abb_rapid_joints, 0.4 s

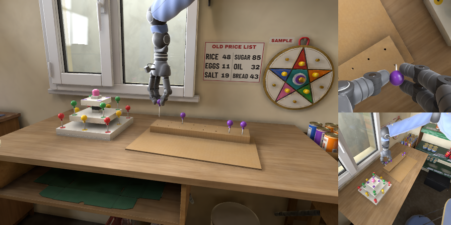R joints 109 38 -120 93 -70 14 94, 832 -282 991, -1 1 -100, 64 77 1, 14, tips 0 -19 176, 15 17 177, -15 19 178. Torso joints 740. Base. Camera -104 -498 1196, 95 17 -26, 19 -98 2
MoveAbsJ [108.9,37.6,-120.4,93.2,-70.3,14.2,93.7], vmax, fine, tool0;
g_MoveTo 14.4;
Set_thumb [0.0,-19.0,176.1];
Set_index [15.2,16.7,177.1];
Set_middle [-15.2,19.1,178.0];
Set_torso [740.5];
Set_base [0.0,0.0,0.0];

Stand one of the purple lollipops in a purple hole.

MoveAbsJ [111.5,35.1,-116.9,100.6,-72.5,15.0,103.1], vmax, fine, tool0;
g_MoveTo 0.0;
Set_thumb [0.0,-11.5,173.6];
Set_index [15.2,13.2,176.1];
Set_middle [-15.2,11.6,175.4];
